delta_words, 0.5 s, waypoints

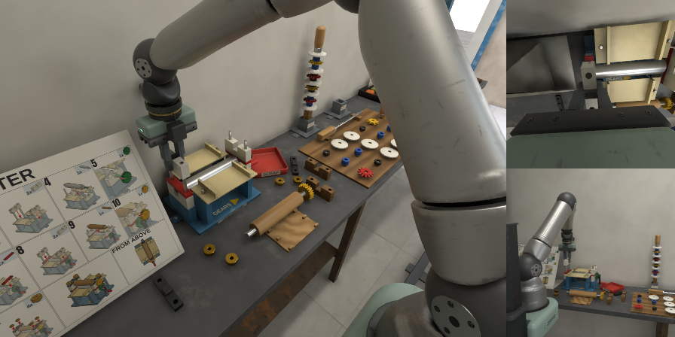R -169 393 517, 0 100 0, 72 0 70, 19. Base. Camera 569, 1 62 78, 100 -2 0

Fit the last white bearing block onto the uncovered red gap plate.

R down 4 close 19 B500500500
